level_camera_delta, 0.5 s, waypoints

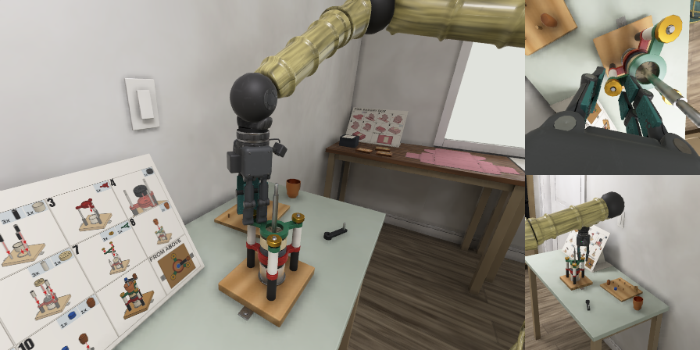R -16 253 458, 0 100 -1, 35 0 -94, 35. Base. Camera 423, 1 35 94, 100 -3 0

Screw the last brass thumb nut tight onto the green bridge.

R500500500500543500482 B500500500
